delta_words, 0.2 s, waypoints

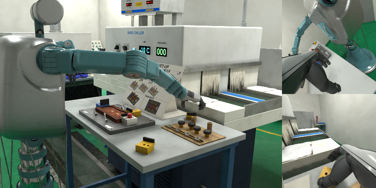R 264 370 1331, 10 74 66, 99 0 -15, 67, tips 15 6 124, 21 88 125, 4 88 125. L -432 289 1634, 0 100 0, -40 0 92, 68, tips 15 -5 125, 21 -88 125, 4 -88 125. Base. Camera 442, 0 23 97, 100 -1 0

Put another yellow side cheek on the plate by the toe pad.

R left 1 down 18 tipaway 0 close 1t500501500i500499500m500500500 L right 0 close 1t500501500i500500500m500500500 B500500500
